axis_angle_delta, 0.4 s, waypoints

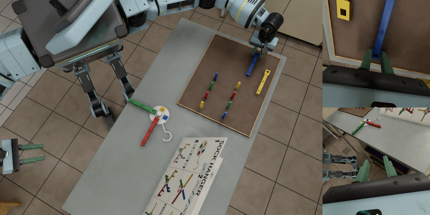R 458 -314 171, 11 81 -58, 99 -13 0, 37. L 392 747 29, 3 1 -100, -80 -59 -3, 24. Base. Camera 846 37 1058, -36 14 -92, 43 90 -4

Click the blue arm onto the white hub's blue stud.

right position: 0.0 0.0 0.0
left position: 0.0 -0.1 1.0; gripper: 0.0
base: 0.0 0.0 0.0
